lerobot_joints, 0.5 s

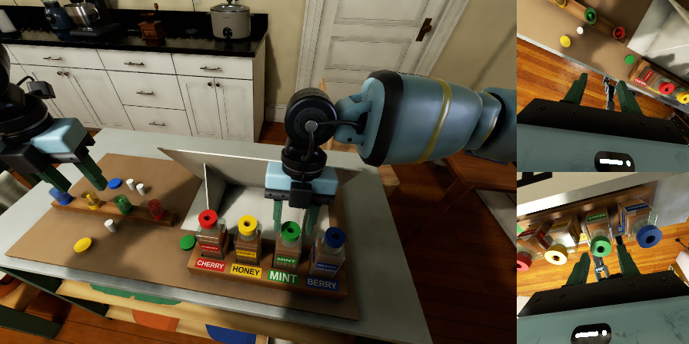R joints 117 27 -95 108 -70 87 -91, 384 -70 209, -25 4 -97, -16 -99 0, 49. L joints 117 63 -79 117 97 -101 57, 428 307 286, 6 0 -100, 4 -100 0, 54. Torso joints 455. Base. Head -1 45. Camera 166 -1 573, 71 -1 -71, -2 -100 0
{"right_j1.pos": 117.3, "right_j2.pos": 26.8, "right_j3.pos": -94.6, "right_j4.pos": 107.5, "right_j5.pos": -69.9, "right_j6.pos": 87.2, "right_j7.pos": -91.5, "right_grip.pos": 44, "left_j1.pos": 117.2, "left_j2.pos": 63.2, "left_j3.pos": -79.3, "left_j4.pos": 117.2, "left_j5.pos": 97.4, "left_j6.pos": -101.2, "left_j7.pos": 57.4, "left_grip.pos": 49, "t1.pos": 454.6, "forward.pos": 0.0, "left.pos": 0.0, "turn_left.pos": 0.0, "pan.pos": -0.9, "tilt.pos": 45.0}

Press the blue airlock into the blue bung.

{"right_j1.pos": 123.6, "right_j2.pos": 45.7, "right_j3.pos": -92.6, "right_j4.pos": 117.9, "right_j5.pos": -68.1, "right_j6.pos": 93.7, "right_j7.pos": -98.2, "right_grip.pos": 44, "left_j1.pos": 108.9, "left_j2.pos": 69.8, "left_j3.pos": -81.5, "left_j4.pos": 100.9, "left_j5.pos": 87.1, "left_j6.pos": -89.2, "left_j7.pos": 27.1, "left_grip.pos": 49, "t1.pos": 455.2, "forward.pos": 0.0, "left.pos": -0.1, "turn_left.pos": 0.0, "pan.pos": -0.9, "tilt.pos": 45.0}
